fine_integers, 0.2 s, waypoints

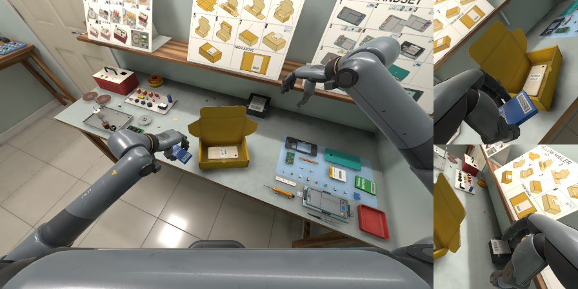R 587 -265 1111, 11 6 -99, 86 50 13, 57, tips 17 10 123, 27 84 125, 6 84 125, -16 83 121. L 465 142 945, 13 -11 -99, -77 61 -17, 39, tips 16 -14 123, 26 -69 125, 6 -69 125, -14 -43 56. Base. Head 0 54. Camera 123 0 1469, 58 0 -81, 0 -100 0
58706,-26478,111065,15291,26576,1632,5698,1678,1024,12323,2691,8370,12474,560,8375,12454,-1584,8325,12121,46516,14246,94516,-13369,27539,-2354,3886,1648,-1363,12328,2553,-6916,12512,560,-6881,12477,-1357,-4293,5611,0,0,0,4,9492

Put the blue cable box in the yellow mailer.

58699,-26497,111084,15290,26575,1632,5682,1670,1024,12319,2661,8393,12467,560,8385,12454,-1567,8342,12122,47615,11445,94153,-15214,26833,-1722,2407,1750,-3032,12071,2549,-6167,12362,560,-6106,12271,-1341,-4250,5649,-2,0,3,5,9490
